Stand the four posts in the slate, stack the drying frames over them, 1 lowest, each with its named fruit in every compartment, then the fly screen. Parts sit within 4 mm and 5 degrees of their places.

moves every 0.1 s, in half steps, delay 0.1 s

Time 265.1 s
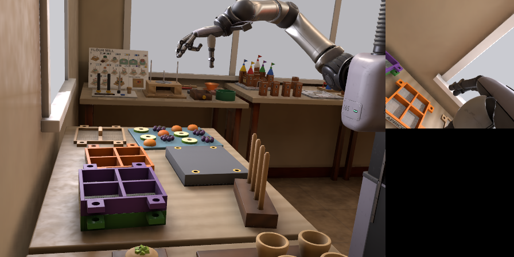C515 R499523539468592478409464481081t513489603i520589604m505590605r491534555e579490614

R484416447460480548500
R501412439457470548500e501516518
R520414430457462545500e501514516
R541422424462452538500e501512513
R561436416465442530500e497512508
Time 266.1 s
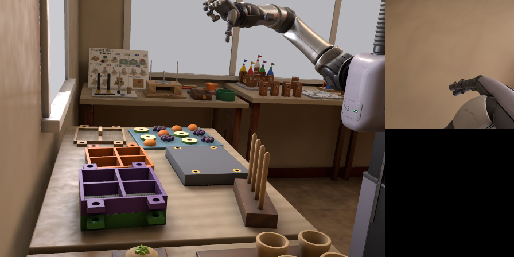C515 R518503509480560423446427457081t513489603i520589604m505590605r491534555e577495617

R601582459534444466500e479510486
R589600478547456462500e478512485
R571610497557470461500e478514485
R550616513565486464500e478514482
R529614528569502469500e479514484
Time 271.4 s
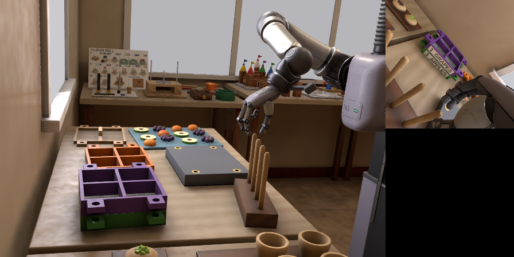C515 R541566493500600500402500479023t513522604i520557605m505557605r491534555e559501571

R503522500t500505500i500495500m500495500
Rt500505500i500495500m500495500
Rt500504500i500495500m500495500
Rt500504500i500495500m500495500
Rt500504500i500495500m500495500
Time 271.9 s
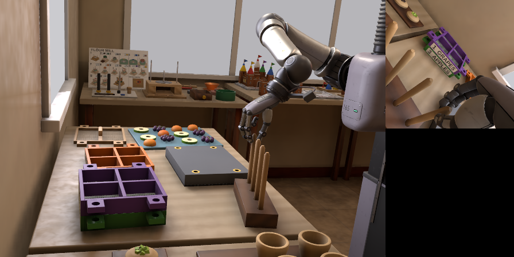C515 R541569493500600500402500479008t513529605i520549605m505549605r491534555e558502570

Rt499500500i500495500m500499500
Ri500495500
R500500500t500504499i500499500m500497499
Rt501510497i499499499m500495498r500500499
Rr500500497
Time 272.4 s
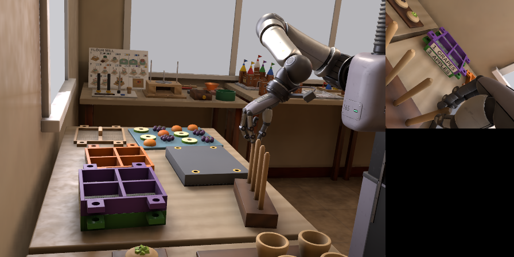C515 R541569493500600500402500479005t513530605i520546606m506548606r491534555e558502570

Ri499498499
hold
R501496499i500496499m499495498r500500498
R501488499r500500498
R501476499r500500498e503496506
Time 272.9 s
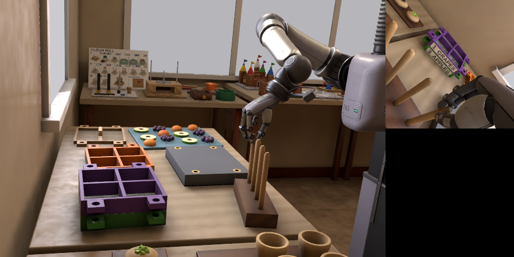C515 R541569493500600500402500479004t513530604i520546606m505548606r491534551e558502570

R501450501t500508498r500500498e507486513
R500428506500502500500r500500498e512476519
R495416524500506500500e514468533
R490424548500510500500e515470549
R481446580500516500500r500501499e513478573
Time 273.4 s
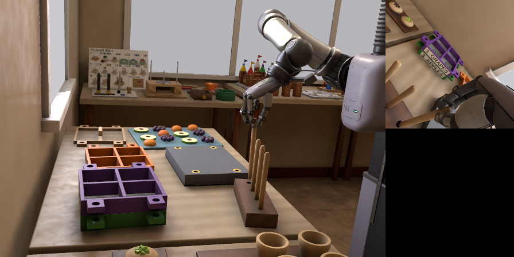C515 R540556496500600500402500482004t513530605i520546605m505548606r491534549e560497575

R473468606501522501500e512488592
R467486626501526501500e514498604
R465496633501528501500e517506607
R465500636501528501500t500508497i499497498m500494497r500501499e522512610
R465500636501528501500t500509497e528516610
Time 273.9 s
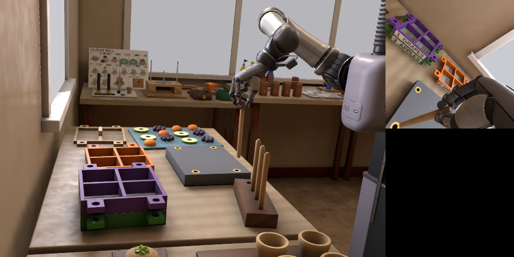C515 R533552520499600500400499499004t513531605i520545605m505548606r491535548e563497596

R466500637501528501500t500510497r500501499e534522608
R466500637501530501500m500494497e538528603
R465498636500530503500e544532598
R465500633501530501500e546536591
R468504625501526501500e545538581
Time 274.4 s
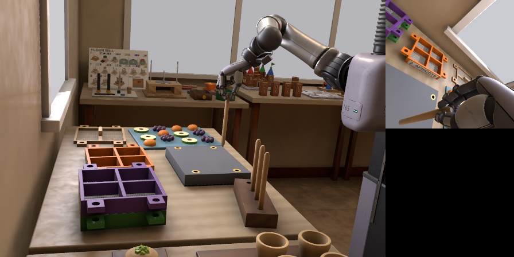C515 R526552549498600500402498519004t513531605i520546605m505548606r491536547e571502617

R473510609501524501500e540536567
R480522578501516501500e528534548
R488532549501510501500
R493534522
R498526507
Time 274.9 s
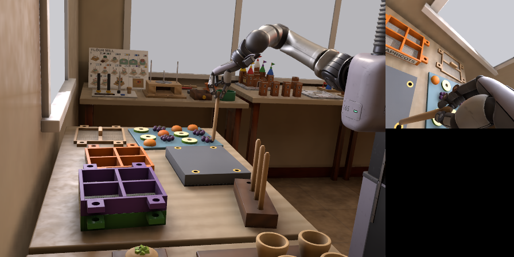C515 R521558565497600501405497530004t513531605i520546605m505548606r491536547e577509627

R500514500501502501500
R501506499
hold
R501500499500500500500
hold
hold
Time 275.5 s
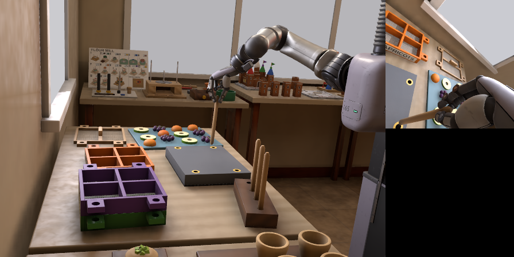C515 R521559566497600501405497531004t513531605i520546605m505548606r491536547e576510627

R502500496501500499500
R502504496506500495500
R502510493509500492500
R503512494
R502514496
R503514497
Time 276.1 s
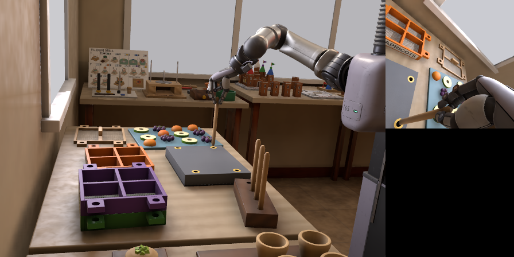C515 R522561565500600505405499531004t513531605i520546605m505548606r491536547e575509625

R501514499
R501514499
R501514499
R501514499
R501514499
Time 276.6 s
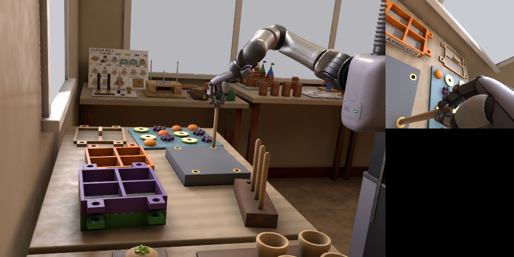C515 R522564565501600505405499531004t513531605i520546605m505548606r491536547e574509625

R501514499
R501514499
R500514497
R500514497
R503514497
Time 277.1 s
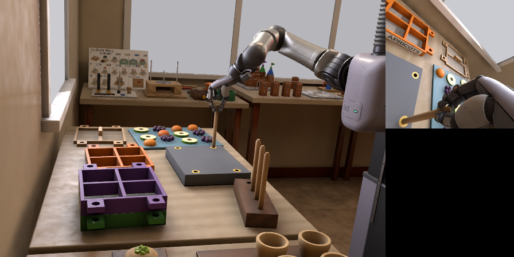C515 R522567565501600505405499531004t513531605i520546605m505548606r491536547e574510625

R503514497
R501510499
hold
hold
hold
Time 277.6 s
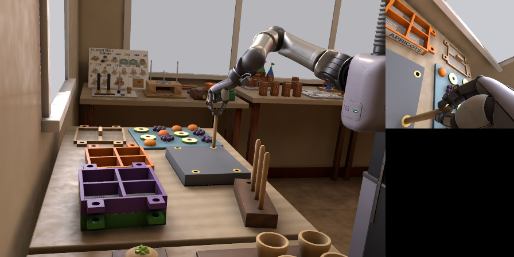C515 R522569565500600505405499531004t513531605i520546605m505548605r491536547e573511624

Rt499506498i499498499m500495498
R501498499t500501500i500499500m500499500
Rt500499500i500501500m500501500
Rt500498500i500503500m500503500
R500492497t500497500i500504500m500504500
R502480496t500495500i500506500m500505500r500500501
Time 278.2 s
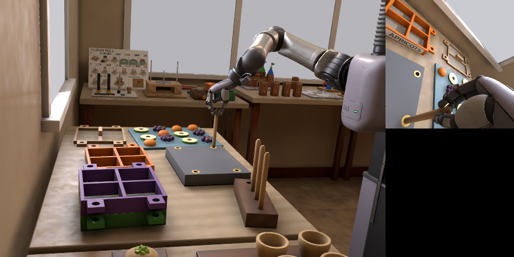C515 R522569565501600505405499531009t513528605i520548605m505551606r491536547e573511625

R502460493t500492500i500509501m500508500r500499504
R505444487500498500500i500508500r500498505
R510438466500492500500m500504499r500498506e498478486
R515444440500486500500e487472471
R522462409500478500500r500500503e472470452
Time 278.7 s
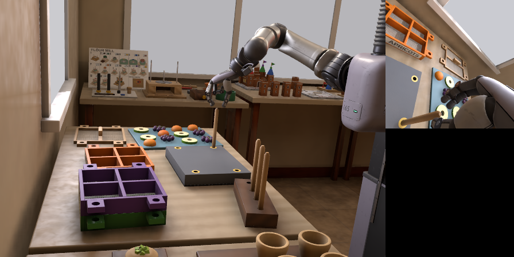C515 R523560561500600505404499528025t513521605i520558605m505558605r491534554e573507623

R526478386499474499500e464466435
R531490374499470499500r500500501e459470421
R532496370497468500500e461472416
R534500368497468500500e463478412
R532500367497468500500e466482407
